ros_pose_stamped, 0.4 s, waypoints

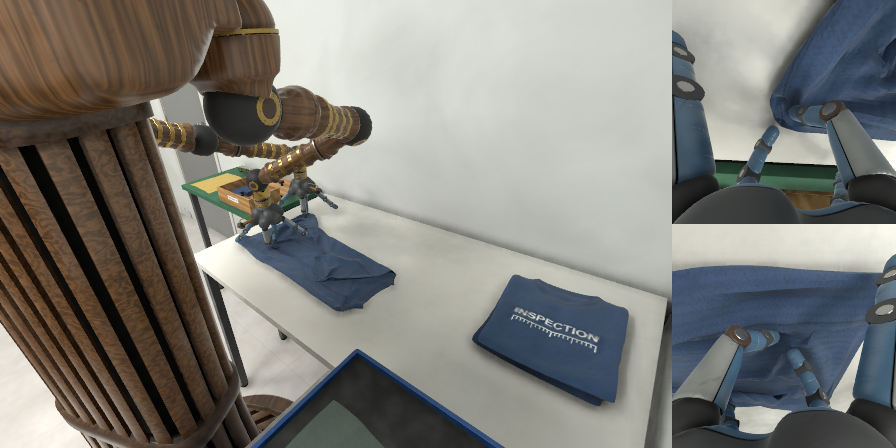R 584 74 27, 17 4 -99, 95 26 17, 24, tips 0 -23 180, 145 0 159, 0 21 179, -146 0 157. L 866 52 22, 7 3 -100, -94 -33 -8, 28, tips 0 24 179, 144 0 160, 0 -24 179, -146 0 157. Base. Camera -422 -579 694, 83 31 -47, 31 -95 -8
right_pose: {position: {x: 0.5842, y: 0.0744, z: 0.0268}, orientation: {x: 0.603, y: 0.793, z: 0.068, w: 0.053}}
right_gripper: {position: 0.0237}
right_thumb: {thumb_x: 0.0000, thumb_y: -0.0228, thumb_z: 0.1799}
right_index: {index_x: 0.1448, index_y: 0.0000, index_z: 0.1587}
right_middle: {middle_x: 0.0003, middle_y: 0.0205, middle_z: 0.1794}
right_ring: {ring_x: -0.1463, ring_y: 0.0000, ring_z: 0.1572}
left_pose: {position: {x: 0.8661, y: 0.0520, z: 0.0216}, orientation: {x: -0.815, y: 0.579, z: -0.021, w: 0.033}}
left_gripper: {position: 0.0282}
left_thumb: {thumb_x: 0.0000, thumb_y: 0.0239, thumb_z: 0.1789}
left_index: {index_x: 0.1436, index_y: 0.0000, index_z: 0.1598}
left_middle: {middle_x: 0.0000, middle_y: -0.0239, middle_z: 0.1788}
left_ring: {ring_x: -0.1457, ring_y: 0.0000, ring_z: 0.1573}
base: {forward: 0.0000, left: 0.0000, turn_left: 0.000}

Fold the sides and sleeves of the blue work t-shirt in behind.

right_pose: {position: {x: 0.5848, y: 0.0703, z: 0.0526}, orientation: {x: 0.603, y: 0.793, z: 0.068, w: 0.053}}
right_gripper: {position: 0.0212}
right_thumb: {thumb_x: 0.0000, thumb_y: -0.0203, thumb_z: 0.1792}
right_index: {index_x: 0.1467, index_y: 0.0000, index_z: 0.1574}
right_middle: {middle_x: -0.0003, middle_y: 0.0208, middle_z: 0.1797}
right_ring: {ring_x: -0.1464, ring_y: 0.0000, ring_z: 0.1572}
left_pose: {position: {x: 0.8706, y: 0.0513, z: 0.0163}, orientation: {x: -0.818, y: 0.576, z: -0.004, w: 0.006}}
left_gripper: {position: 0.0292}
left_thumb: {thumb_x: 0.0000, thumb_y: 0.0248, thumb_z: 0.1795}
left_index: {index_x: 0.1463, index_y: 0.0000, index_z: 0.1572}
left_middle: {middle_x: 0.0000, middle_y: -0.0240, middle_z: 0.1787}
left_ring: {ring_x: -0.1456, ring_y: 0.0000, ring_z: 0.1575}
base: {forward: 0.0000, left: 0.0000, turn_left: 0.001}
